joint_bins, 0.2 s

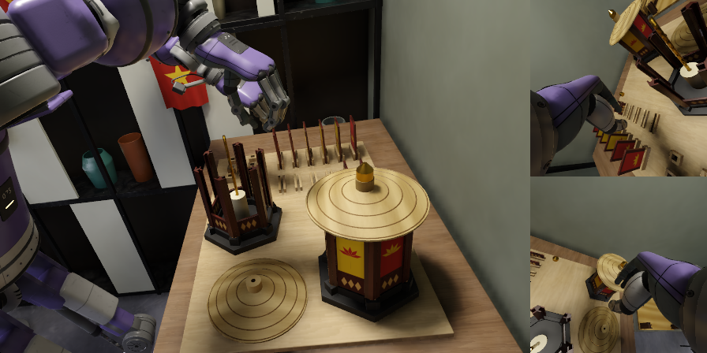R joints 133 19 -94 96 -108 94 -86, 541 -14 324, 0 0 -100, 94 -34 0, 34, tips 15 22 124, 21 72 125, 4 71 125, -12 72 122. L joints 124 67 -108 120 55 -50 25, 519 235 197, 24 24 -94, -80 60 -5, 8, tips 15 -30 124, 16 -63 125, 6 -44 74, -10 -40 66. Torso joints 459. Base. Camera 589 -561 564, -8 84 -54, 99 0 -15

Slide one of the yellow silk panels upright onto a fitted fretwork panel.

128 128 128 128 128 128 128 92 128 128 128 128 128 128 128 128 128 128 128 128 121 118 130 106 118 118 148 20 128 128 128 128 128 128 128 128 128 128 128 128 128 128 128 128
